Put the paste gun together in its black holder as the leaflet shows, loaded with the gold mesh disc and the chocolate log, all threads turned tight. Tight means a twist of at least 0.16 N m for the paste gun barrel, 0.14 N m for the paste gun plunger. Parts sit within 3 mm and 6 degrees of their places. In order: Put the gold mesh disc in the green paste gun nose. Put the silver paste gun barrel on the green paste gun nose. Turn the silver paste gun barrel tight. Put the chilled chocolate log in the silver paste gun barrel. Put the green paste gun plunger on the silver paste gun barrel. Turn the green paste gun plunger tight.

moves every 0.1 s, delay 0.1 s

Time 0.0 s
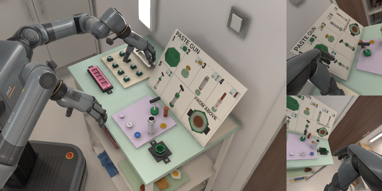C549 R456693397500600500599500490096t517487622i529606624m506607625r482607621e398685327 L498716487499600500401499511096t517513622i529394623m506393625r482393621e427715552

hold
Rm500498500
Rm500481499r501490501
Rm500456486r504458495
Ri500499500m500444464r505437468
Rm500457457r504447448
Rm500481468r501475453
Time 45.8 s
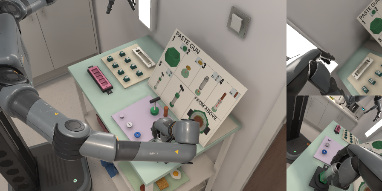C549 R521735400496600502453496588035t516520623i526572624m506572624r487542559e456670359 L478691547499600500406499467096t517513622i529394623m506393625r482393621e385691576

R500500500500454500500r500499505
R501500501500444500500r500499505
R501499502499442501500
R500498501499441501500
R500498500499441501500e509482524
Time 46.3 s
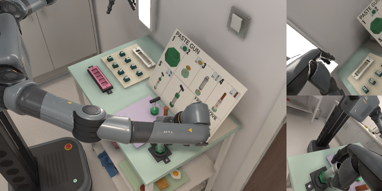C549 R521735400497600499402497519040t516518623i526575624m506575624r487540566e468671379 L478691548499600500406499467096t517513622i529394623m506393625r482393621e385691576

R500499500499441500500
R501499500499442500500
R501499500499442501500
R500499501500441501500
R500499501500441501500
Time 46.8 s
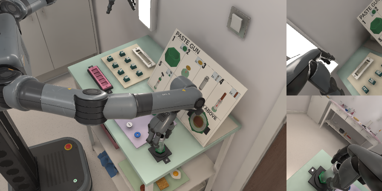C549 R521735400500600496440497420040t516518623i526575624m506575624r487540566e466658378 L478691548499600500406499467096t517513622i529394623m506393625r482393621e385691576

R500499500500442500500
R500500500500442500500
R499500501500442500500t501502500i500499500m500498500
R499499501500442501500i500500501m500499500
R499500500501442501500t501508499i500497500m500496499r500500499e463492462
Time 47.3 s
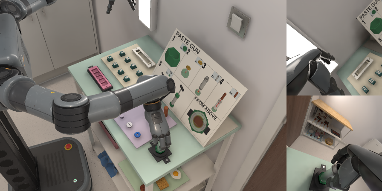C549 R521735400504600498547497412039t517519623i526574624m506574624r487540566e453650360 L478691548499600499405499467096t517513622i529394623m506393625r482393621e385691576

R499500500501442500500t500502500i500498500m500499500r500500501
R498500501501444500500t500506499i500497499m500497499r500500499
R499500500501452500500t500498501i500499500m500500501r500500501
R499500499501462500500t500504500i500498500m500498500r500500499
R500501499501468501500t500497501i500500501m500501501r500500501
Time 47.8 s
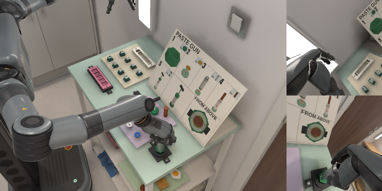C549 R521735401503600501600497493031t517523623i526572624m506571624r487540566e435651345 L478691547499600500405499467096t517513622i529394623m506393625r482393621e385691576

R501500499502474501500t500502500i500497500m500497500
R502499497502487500500t500503500i500496500m500496500
R501500498501499499500i500495500m500495500
Rt500504500i500496500m500495500
Rt500503500i500495500m500495500
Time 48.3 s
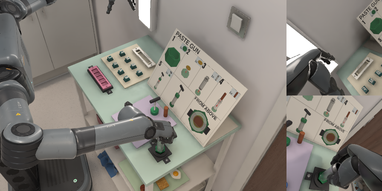C549 R521735400503600503597497522024t517526623i525567625m506567624r487540567e432651343 L478691547499600500406499467096t517513622i529394623m506393625r482393621e385691576

Rt500498500i500495500m500498500
Ri500495500m500501500
R500500499500505501500t500506499i500499499m500497499r500500499
R500501500500518501500t501515497i500497499m500494498r500500497
R500501500500529500500t501515497
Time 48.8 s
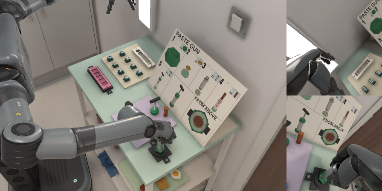C549 R521735400502600503599498515021t517526623i525563625m506565625r487540567e433651344 L478691547499600500406499467096t517513622i529394623m506393625r482393621e385691576

R502501500500535499500i500495499m500494498r500500497
R502501500499544499500t502513496i499493498m500492497r500500497e528494520
R502500499499551500500t503515496r500500497
R502500499499553500500t503517495i499492497m500490496r500500497
R501500500499554500500t503518494r500500497e539500539
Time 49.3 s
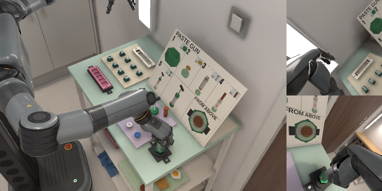C549 R521735400504600501580498440019t516528623i525563625m506564625r487540562e448650355 L478691548499600500406499467096t517513622i529394623m506393625r482393621e385691576

R501500500498554500500
R501500499498554500500r500501497
R500500499499555500500
R499500500499554499500
R499500500499554500500t503518495r500501499
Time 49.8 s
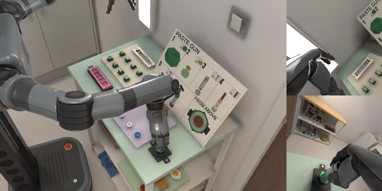C549 R521735400502600497490497401018t516529623i525563624m506564624r487541558e464655374 L478691548499600500406499467096t517513622i529394623m506393625r482393621e385691576

R499500499500553500500
R500500499500553500500
R499500499500553500500
R499500499500553499500
R499500499500553499500
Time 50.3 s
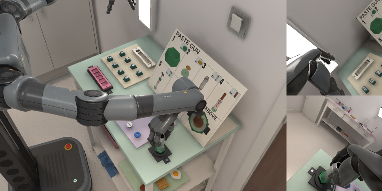C549 R521735400498600496410497457018t517529623i525563624m506564624r487542557e469668381 L478691548499600500406499467096t517513622i529394623m506393625r482393621e385691576

R499500499500553500500
R499501499500553499500e493509481 Le500500500
R499501499500553499500
R499501499500553499500
R499501499501553499500
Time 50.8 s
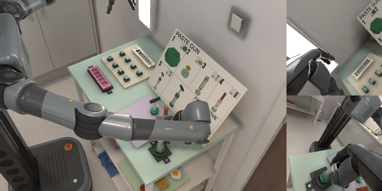C549 R521735400495600499416497555018t517529623i525563624m506564624r487542557e463672369 L478691548499600499405499467096t517513622i529394623m506393625r482393621e385691576

R500500500501548499500t502513497i500494499m500493498r500501500
R500499500501528499500t501504499i500498499m500498499r500501500
Rt500499500i500501500m500501500r500499500
R500499500t500499500i500501500m500501500r500499500
R500499500500499500500t500498500i500502500m500502500
